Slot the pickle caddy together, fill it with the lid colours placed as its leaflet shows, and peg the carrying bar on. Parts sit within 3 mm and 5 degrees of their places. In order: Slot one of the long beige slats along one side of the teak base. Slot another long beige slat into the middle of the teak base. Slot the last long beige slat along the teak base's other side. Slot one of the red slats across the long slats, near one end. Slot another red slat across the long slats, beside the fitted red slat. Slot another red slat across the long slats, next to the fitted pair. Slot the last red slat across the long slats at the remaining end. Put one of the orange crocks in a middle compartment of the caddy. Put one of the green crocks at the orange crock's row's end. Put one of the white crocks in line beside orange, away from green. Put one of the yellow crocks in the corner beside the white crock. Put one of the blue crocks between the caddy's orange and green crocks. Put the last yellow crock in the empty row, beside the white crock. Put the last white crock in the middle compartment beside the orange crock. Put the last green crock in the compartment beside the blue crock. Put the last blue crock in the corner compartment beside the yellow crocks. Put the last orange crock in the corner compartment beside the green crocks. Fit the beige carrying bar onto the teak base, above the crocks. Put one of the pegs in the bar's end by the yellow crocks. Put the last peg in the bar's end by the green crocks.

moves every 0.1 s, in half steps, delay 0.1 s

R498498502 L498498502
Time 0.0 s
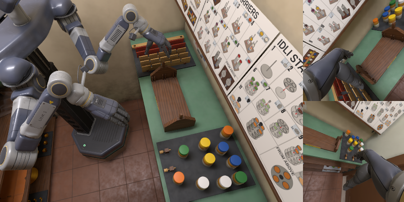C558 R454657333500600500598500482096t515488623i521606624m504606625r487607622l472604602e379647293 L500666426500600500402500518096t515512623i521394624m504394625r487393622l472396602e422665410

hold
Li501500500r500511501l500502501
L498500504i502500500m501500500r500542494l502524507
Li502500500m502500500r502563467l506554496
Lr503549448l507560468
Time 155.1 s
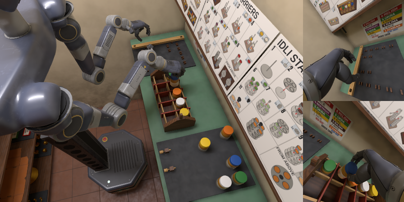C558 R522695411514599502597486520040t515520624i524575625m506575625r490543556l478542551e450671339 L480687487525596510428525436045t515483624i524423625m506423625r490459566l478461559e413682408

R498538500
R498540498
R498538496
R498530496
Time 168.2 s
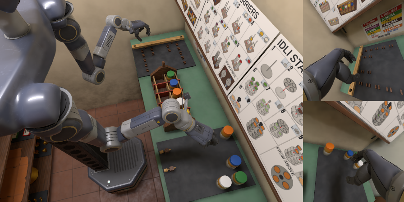C558 R546688315513599495592486462058t515510624i523583626m506584625r490540566l479539560e448679316 L480687487525596510428526436045t515483624i524423625m506423625r490459566l478461559e414682408

R550512404498510498500
R548510404500510498500
R548518410500510498500
R547534418498508498500
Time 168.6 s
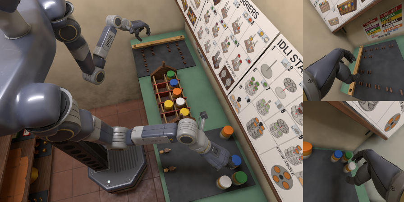C558 R557691293512599494588487455058t515510624i523583626m506584625r490540566l479539560e457677315 L480687487525596510428525436045t515483624i524423625m506423625r490459566l478461559e414682408

R541548436498506500500
R530554459
R517542481500502498500
R506520496
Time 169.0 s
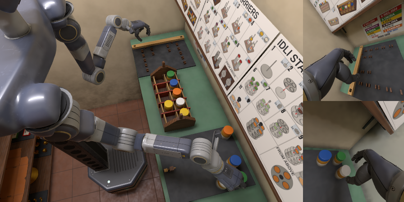C558 R566701279511599493586487451058t515510624i523583626m506584625r490540566l479539560e464674313 L480687487525596510428526436045t515483624i524423625m506423625r490459566l478461559e413682408

hold
hold
R498498500
R498506500
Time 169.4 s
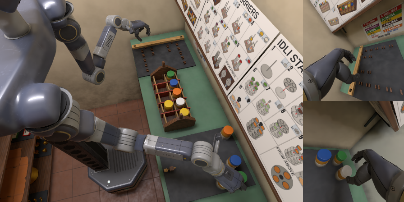C558 R567703278512599493586486450058t515510624i523583626m506584625r490540566l479539560e464674313 L480687487525596510428526436045t515483624i524423625m506423625r490459566l478461559e413682408

R500522500
R500532502t500503500i500499500m500499500
R498532500t500508500i500497500m500497500r500501499l500501499
R498526500i500493499m500493500r500501501l500501500
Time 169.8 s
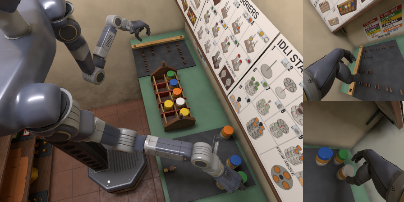C558 R568708278512599493586486450058t515511624i523583626m506583625r490540566l479539560e464674312 L480687487525596510428525436045t515483624i524423625m506423625r490459566l478461559e413682408

R498518500t499500500i500499500m500498500r500500501
R498510500t500505500i500498500m500497500r499500500l501500500
R498508500t500511498i500496499m500495499r500500497l500500498
Rt501515498i500493499m500493499l501500497
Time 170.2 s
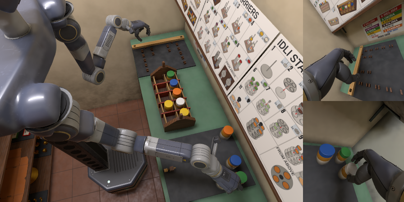C558 R568712278512599493586486450048t515516624i523579626m506579625r490540566l479540559e463674312 L480687487525596510428526436045t515483624i524423625m506423625r490459566l478461559e413682408

Rr500500497
Rt501513498i500493500m500493499r500500497l501500498
Rm500492499r500500497l500500498
Ri499493499r500500497l500500498
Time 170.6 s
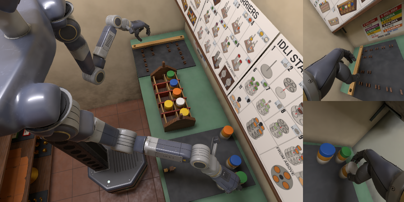C558 R568713278512599493586486450040t515521624i524576625m506576625r490540562l479540556e463675312 L480687487525596510428526436045t515483624i524423625m506423625r490459566l478461559e413682408

R498484498t501514497r500500497l500500498
R498456500m500493498l500501498
R498424502498498498500
R494402506r500501498l500501498
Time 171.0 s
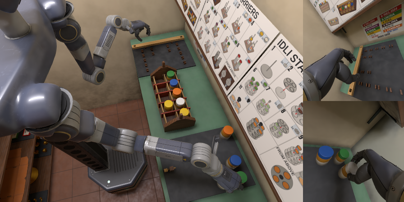C558 R568707278512599493586486451040t515521624i524575625m506576625r490540559l479540553e463674312 L480687486525596510428525436045t515483624i524423625m506423625r490459566l478461559e414682408

R479400513500496500500
R463414527500490500500
R446436544500486500500r499501499l500501499
R434456559500482502500
